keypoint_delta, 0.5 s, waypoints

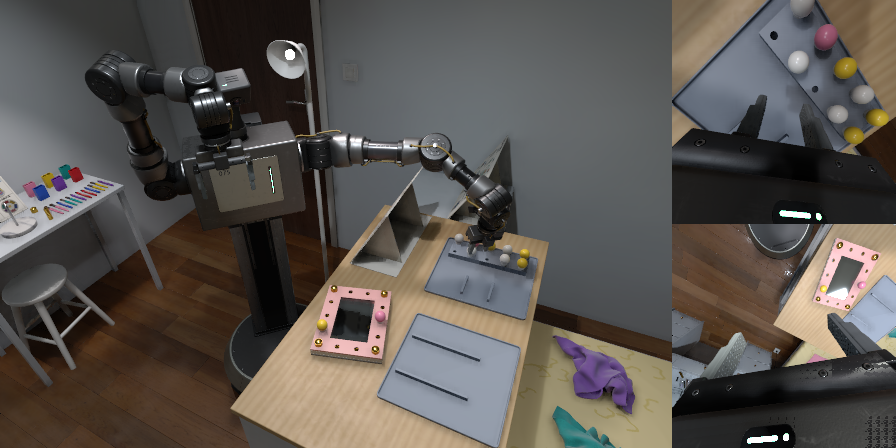R -307 548 933, 0 100 0, 96 0 27, 110. L 442 987 1172, -4 96 29, 99 -1 16, 45. Base. Camera 1100, -4 59 81, 100 6 0

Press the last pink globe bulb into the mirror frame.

R500500500 L535499622485502505490500486 B500500500
